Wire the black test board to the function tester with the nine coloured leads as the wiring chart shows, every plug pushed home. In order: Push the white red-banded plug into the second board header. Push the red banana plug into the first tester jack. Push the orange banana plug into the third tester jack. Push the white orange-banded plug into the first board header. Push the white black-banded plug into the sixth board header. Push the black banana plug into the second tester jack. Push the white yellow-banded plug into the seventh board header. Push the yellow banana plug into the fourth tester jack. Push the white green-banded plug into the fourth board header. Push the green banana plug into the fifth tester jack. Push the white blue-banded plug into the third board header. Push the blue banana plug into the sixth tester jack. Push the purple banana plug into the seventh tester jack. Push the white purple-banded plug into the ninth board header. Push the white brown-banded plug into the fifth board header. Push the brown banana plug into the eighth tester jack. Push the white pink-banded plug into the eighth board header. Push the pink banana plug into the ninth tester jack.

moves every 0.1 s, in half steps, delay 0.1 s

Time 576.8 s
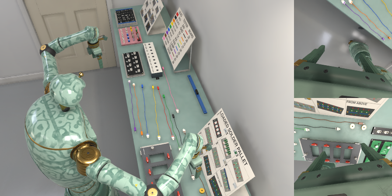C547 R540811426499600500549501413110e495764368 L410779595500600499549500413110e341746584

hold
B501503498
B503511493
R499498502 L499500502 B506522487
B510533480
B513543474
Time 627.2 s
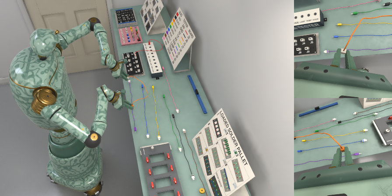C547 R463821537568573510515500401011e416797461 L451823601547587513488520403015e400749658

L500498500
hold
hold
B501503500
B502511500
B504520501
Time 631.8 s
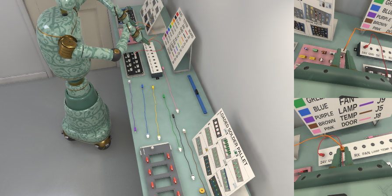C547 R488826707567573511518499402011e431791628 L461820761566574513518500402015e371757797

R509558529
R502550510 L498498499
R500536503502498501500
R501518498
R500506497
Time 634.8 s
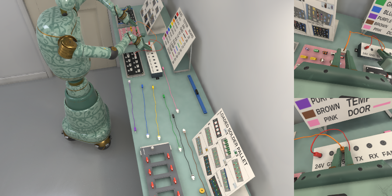C547 R490844713573567514519500402013e425794639 L462820762567573513519500402015e370757798

R499494502
hold
R497494500
R489484498
R477468496
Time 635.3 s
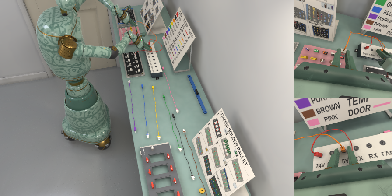C547 R490843713572568513518499402026e425794639 L462820762567573513519500402015e370757798

R473446495
R474426490e518490476
R476412479499498502500e523484467
R479412463493496505500e524486460
R484436430488492508500e524494439
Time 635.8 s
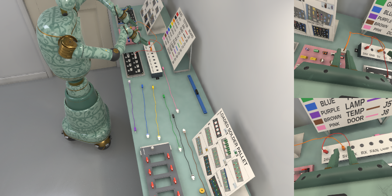C547 R483827710571569514520499402026e429793632 L462820762567573513519500402015e370757798

R488470402483488514500e523504416 L498500496
R491490386480486517500e516506405 L499500483
R492498384480486517500e511502406 L498500466
R491498383478486516500e508496403 L495500439
R491498383478486516500 L493504414498500499500
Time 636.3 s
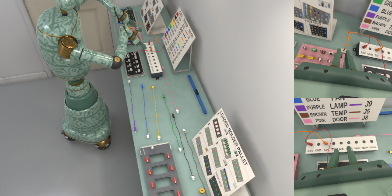C547 R480820684561578511532488406026e434793611 L461820757567573513519500402015e372757797

R492498381480486517500 L493504398e567500466
R492500381479486518500 L493504393e575498457
R491500380479484518500 L491504389e580506445
R489498382479484518500 L491508389e580510439
R488498383480486517500 L490518393e578518430
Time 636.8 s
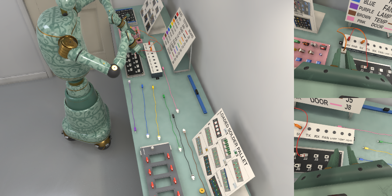C547 R478820654548588504548477415026e433790586 L459822730567573513519500402015e389758787

R489498384480486517500 L491534404e568528432
R491496380477486517500 L494562428498502499500e549542441
R489496382477486517500 L494584455
R491494391481486515500 L497582476
R492496406484488515500 L498566490
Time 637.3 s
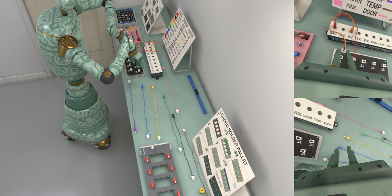C547 R476819624536593493562470428026e426783565 L457836711567573512519500402015e404767771

R494498431488492511500 L500548497
R497498458492494506500 L499534502
R497498482 L499518502
hold
R498500499
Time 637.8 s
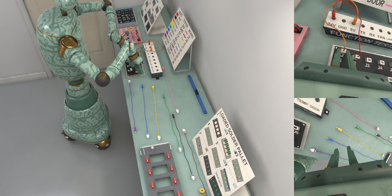C547 R475819612530595488569470434026e421780557 L457846710567573512518499402015e404775769

hold
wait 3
R502498501
hold
hold
R497500500
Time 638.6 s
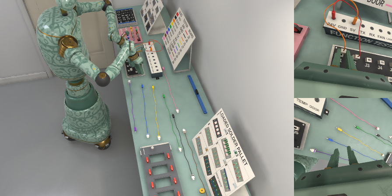C547 R475819612530595488569470434026e421780557 L457846710567573512518499402015e404776769

hold
L497500500e504496495
L493504502
L490506502
L492508503
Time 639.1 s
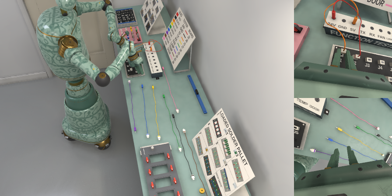C547 R475819612530595488569470434026e421780557 L457846711567573512518499402015e404775769

L496510502
L499510502
L500510500
L500510500
L497512500
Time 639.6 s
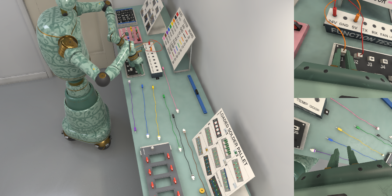C547 R475819612530595488569470434026e421780557 L456849711567573512518499402015e404777769

L497514500
L497518500
L497520500
L499522502
hold
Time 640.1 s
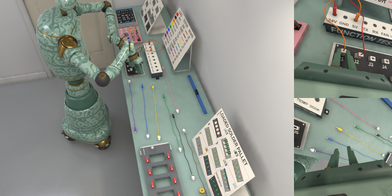C547 R475819612530595488569470434026e421780557 L456851711568572512518499402015e403778768

L497514500
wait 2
L497506500
L497498500500500506510
L498496499500500503507
hold
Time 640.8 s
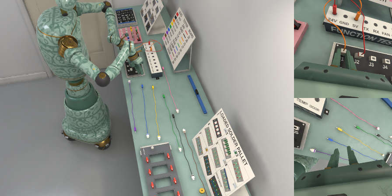C547 R475819612530595488569470434026e421780557 L456851711568573512518500402015e403778768

hold
L497496500
L490484499e503486503
L481468497
L477448496
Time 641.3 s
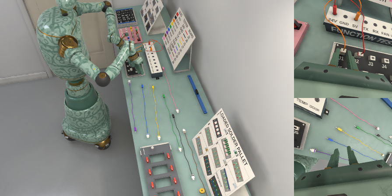C547 R475819612530595488569470434026e421780557 L455849711568573512518500402022e404777769

L477428496
L480410498e501446514
L485402505502502504500
L488412532508508512500
L487434560516516522500
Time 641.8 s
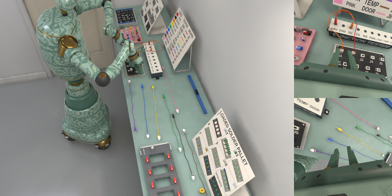C547 R475819612530595488569470434026e421780557 L450830711567573512517500402022e403766773

L489464589519522530500
L491486604522526535500
L493496611525530538500
L492498613525530538500
L492498610524528537500
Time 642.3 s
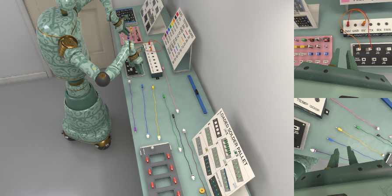C547 R475819612530595488569470434026e421780557 L448821733549586514494519402022e388754788

L491498604524526534500
L493496590520524528500
L493496571517518523500
L496498550512512516500
L498498530508506509500
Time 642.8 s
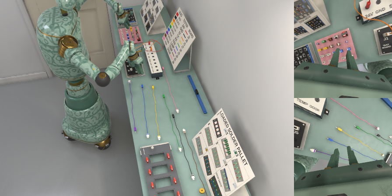C547 R475819612530595488569470434026e421780557 L446820757528594521465530411022e378751794

L499500513503504505500
L499498504
hold
hold
L498500499
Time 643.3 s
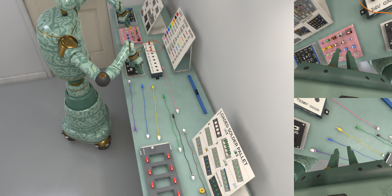C547 R475819612530595488569470434026e421780557 L446820761524594523461531413022e377751794

B500498500
B501494500
B502488500
B502483500
B503478500
B504473500
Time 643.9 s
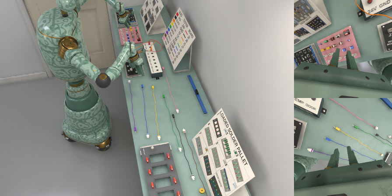C547 R476819608530595488569470434026e423780552 L447820757524594523461531413022e379751790

B504468500
B504463500
B505459500
B506455500
B506451500
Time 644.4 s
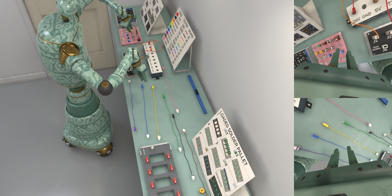C547 R481819591530595488569469434026e428780536 L453820740524594523461531413022e384751773

B507447500
B507444500
B508441500
B508437501
B508436500
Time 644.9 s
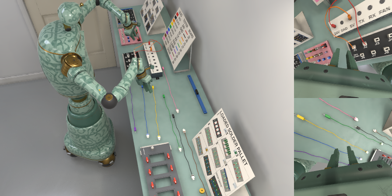C547 R490819564530594488569469434026e437780509 L461820713524594523461531413022e393751746

B508433500
B509431500
B509429500
B509430500
B509428500
